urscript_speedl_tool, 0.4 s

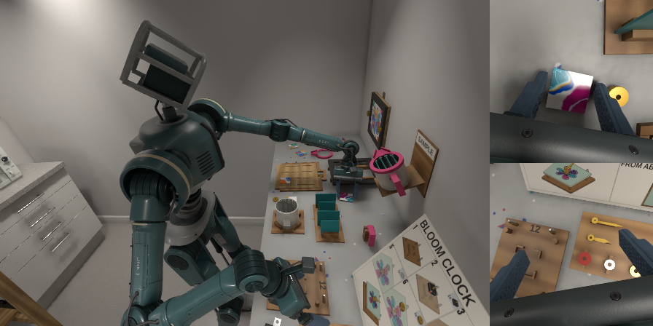R 60 589 317, 56 82 14, 25 0 -97, 110. L 325 729 811, -13 94 -31, -92 0 40, 57. Base. Camera 751, -9 52 85, 99 16 0

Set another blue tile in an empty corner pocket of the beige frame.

speedl(in_tool([0.000, 0.000, 0.000, 0.00, 0.00, 0.00]), a=5) # right
rq_move(0) # right
speedl(in_tool([-0.004, -0.001, 0.007, 0.00, 0.00, 0.00]), a=5) # left
rq_move(123) # left
set_base([0.000, 0.000, 0.000])
